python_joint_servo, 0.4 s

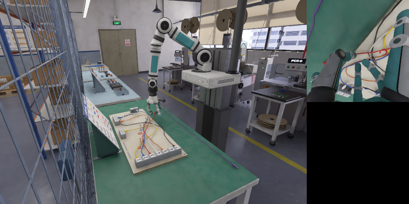R joints 20 46 126 4 8 -8, 415 -126 891, 0 1 -100, 96 -29 0, 22, tips 0 -19 147, 113 -37 129, 12 16 147, -11 15 146, -113 -37 129. Torso joints 856. Base. Camera 883 987 1443, -36 -86 -36, -92 40 -4
arm.servo_j([0.350, 0.810, 2.195, 0.074, 0.138, -0.134])
arm.gripper.move(0.022)
arm.move_thumb(0.000, -0.019, 0.147)
arm.move_index(0.113, -0.037, 0.129)
arm.move_middle(0.012, 0.016, 0.147)
arm.move_ring(-0.011, 0.015, 0.146)
arm.move_little(-0.113, -0.037, 0.129)
torso.move(0.856)
base.move(0.000, 0.000, 0.000)

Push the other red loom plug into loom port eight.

arm.servo_j([0.616, 0.820, 2.190, -0.004, 0.129, -0.289])
arm.move_thumb(0.000, -0.020, 0.146)
arm.move_middle(0.012, 0.015, 0.147)
arm.move_ring(-0.012, 0.015, 0.146)
arm.move_little(-0.112, -0.037, 0.130)
